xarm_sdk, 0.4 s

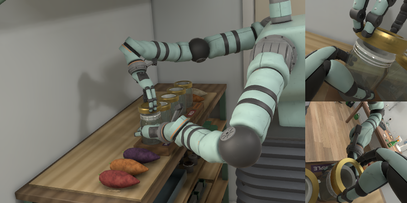R 439 185 167, 0 0 -100, -64 77 0, 71, tips 12 -3 105, 18 81 106, 3 81 105. L 437 188 74, 31 -86 -41, -94 -33 0, 71, tips 13 1 105, 18 -84 106, 3 -81 105. Base. Camera -17 1247 539, 37 -88 -30, -93 -36 -9
right.set_servo_cartesian([438.6, 185.1, 166.6, -179.9, -0.2, -140.4])
right.set_gripper_position(751)
right.move_thumb(12.2, -3.1, 104.9)
right.move_index(18.0, 80.5, 105.9)
right.move_middle(3.1, 80.9, 105.5)
left.set_servo_cartesian([437.1, 187.5, 74.4, -179.8, -65.9, -70.7])
left.set_gripper_position(751)
left.move_thumb(12.9, 0.9, 104.5)
left.move_index(17.8, -84.4, 105.8)
left.move_middle(3.4, -81.3, 104.9)
base.move(0.0, 0.0, 0.0)

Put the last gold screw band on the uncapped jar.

right.set_servo_cartesian([439.7, 182.7, 149.1, -180.0, -0.2, -140.4])
right.set_gripper_position(597)
right.move_thumb(13.2, 11.9, 106.9)
right.move_index(16.8, 66.8, 106.9)
right.move_middle(3.3, 77.3, 105.6)
left.set_servo_cartesian([437.1, 186.6, 74.3, -179.7, -65.9, -70.8])
left.set_gripper_position(589)
left.move_thumb(13.6, -20.7, 104.2)
left.move_index(16.9, -74.7, 107.7)
left.move_middle(3.5, -73.2, 104.8)
base.move(0.0, 0.1, 0.0)
